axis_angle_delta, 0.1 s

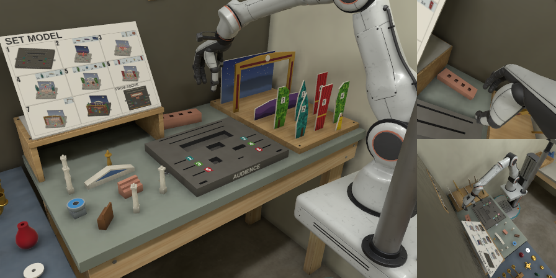R 749 126 983, 0 0 -100, 100 -4 0, 69, tips 21 21 176, 34 112 178, 9 112 177, -14 57 94, -30 56 84. Base. Camera -344 761 1436, 76 -44 -48, -50 -86 1

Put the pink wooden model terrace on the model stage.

position: 2.5 3.0 -0.7; rotation: 0.46 -0.89 0.04 0.5; gripper: 7.0; thumb: 0.0 0.0 0.0; index: 0.0 0.0 0.0; middle: 0.0 0.0 0.0; ring: 0.0 0.0 0.0; little: 0.0 0.0 0.0
base: 0.0 0.0 0.0
